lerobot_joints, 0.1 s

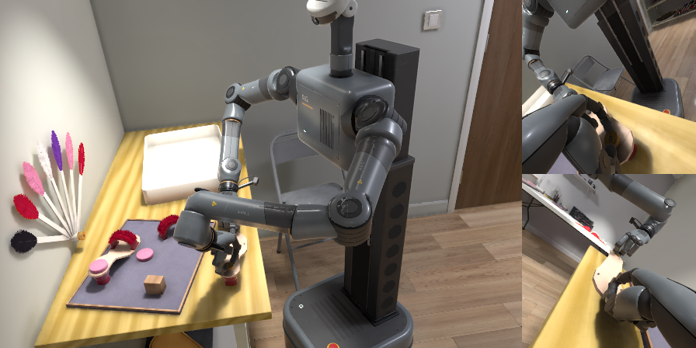R joints 29 70 -74 113 -57 0 109, 421 -58 -7, 18 32 -93, 48 80 37, 0, tips 35 77 94, 29 109 121, 6 40 65, -13 38 59. L joints 52 48 -51 90 106 -93 -90, 509 141 54, 0 0 -100, 74 68 0, 10, tips 18 -27 108, 25 -61 110, 6 -45 64, -14 -42 56. Torso joints 632. Base. Camera 746 965 815, -35 -80 -50, -90 44 -8
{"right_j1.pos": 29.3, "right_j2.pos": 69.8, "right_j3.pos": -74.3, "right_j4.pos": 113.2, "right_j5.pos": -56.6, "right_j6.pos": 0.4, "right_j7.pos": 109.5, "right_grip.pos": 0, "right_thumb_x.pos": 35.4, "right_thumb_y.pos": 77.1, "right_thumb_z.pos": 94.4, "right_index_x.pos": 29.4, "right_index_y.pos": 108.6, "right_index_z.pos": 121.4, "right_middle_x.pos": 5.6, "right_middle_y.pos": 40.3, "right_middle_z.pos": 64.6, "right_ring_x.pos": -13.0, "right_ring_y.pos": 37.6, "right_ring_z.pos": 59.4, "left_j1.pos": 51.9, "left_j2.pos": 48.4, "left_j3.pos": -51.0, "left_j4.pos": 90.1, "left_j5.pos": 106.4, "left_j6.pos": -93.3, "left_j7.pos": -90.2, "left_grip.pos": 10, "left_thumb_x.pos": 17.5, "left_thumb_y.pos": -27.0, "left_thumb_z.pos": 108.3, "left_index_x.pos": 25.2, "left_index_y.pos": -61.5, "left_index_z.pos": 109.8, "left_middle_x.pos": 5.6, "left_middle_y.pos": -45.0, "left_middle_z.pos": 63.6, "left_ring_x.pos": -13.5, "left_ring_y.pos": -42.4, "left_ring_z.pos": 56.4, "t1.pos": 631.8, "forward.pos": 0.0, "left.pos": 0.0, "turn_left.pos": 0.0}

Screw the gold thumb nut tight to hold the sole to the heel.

{"right_j1.pos": 31.9, "right_j2.pos": 70.2, "right_j3.pos": -77.2, "right_j4.pos": 113.0, "right_j5.pos": -56.4, "right_j6.pos": -0.4, "right_j7.pos": 110.3, "right_grip.pos": 0, "right_thumb_x.pos": 35.9, "right_thumb_y.pos": 77.1, "right_thumb_z.pos": 94.4, "right_index_x.pos": 29.4, "right_index_y.pos": 104.8, "right_index_z.pos": 122.5, "right_middle_x.pos": 5.6, "right_middle_y.pos": 40.0, "right_middle_z.pos": 64.6, "right_ring_x.pos": -12.8, "right_ring_y.pos": 37.2, "right_ring_z.pos": 59.7, "left_j1.pos": 55.5, "left_j2.pos": 44.1, "left_j3.pos": -53.8, "left_j4.pos": 86.1, "left_j5.pos": 105.3, "left_j6.pos": -102.3, "left_j7.pos": -102.2, "left_grip.pos": 0, "left_thumb_x.pos": 17.5, "left_thumb_y.pos": -29.5, "left_thumb_z.pos": 107.3, "left_index_x.pos": 24.7, "left_index_y.pos": -57.9, "left_index_z.pos": 108.3, "left_middle_x.pos": 5.6, "left_middle_y.pos": -45.0, "left_middle_z.pos": 63.5, "left_ring_x.pos": -13.4, "left_ring_y.pos": -42.2, "left_ring_z.pos": 56.7, "t1.pos": 631.6, "forward.pos": 0.0, "left.pos": 0.0, "turn_left.pos": 0.0}
